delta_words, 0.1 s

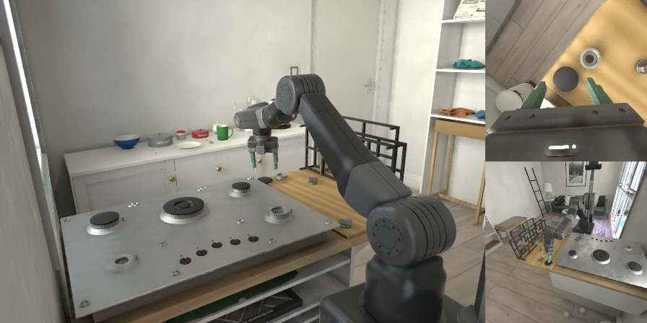R 72 439 1341, 7 97 25, 96 0 -27, 76. Base. Camera 519, -1 30 95, 100 4 0

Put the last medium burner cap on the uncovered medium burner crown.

R down 6 away 1 B500500500
